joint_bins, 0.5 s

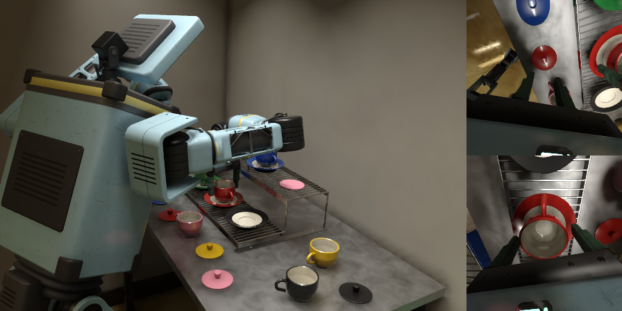R joints 119 35 -105 109 90 -78 1, 461 -142 90, 1 -1 -100, -95 30 -1, 103. L joints 148 1 -117 120 113 -53 -47, 308 -22 144, 0 -1 -100, 50 -87 1, 40. Torso joints 434. Base. Camera -662 -858 666, 81 49 -32, 53 -85 3

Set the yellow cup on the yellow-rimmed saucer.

134 130 133 130 135 121 127 239 128 128 128 128 128 128 128 92 128 128 128 128
